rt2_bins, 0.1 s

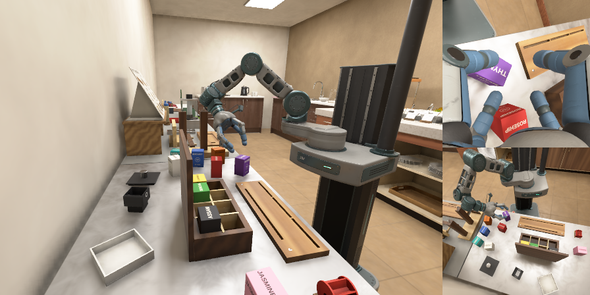R 364 -203 137, -16 70 -70, 97 25 3, 68, tips 0 -44 157, 43 0 157, 0 43 158, -43 0 157. Camera 870 507 376, -49 -82 -28, -86 51 2

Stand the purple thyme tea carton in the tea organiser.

0 124 126 126 127 129 140 146 128 128 128 128 128 128 128 128 128 128 128 128
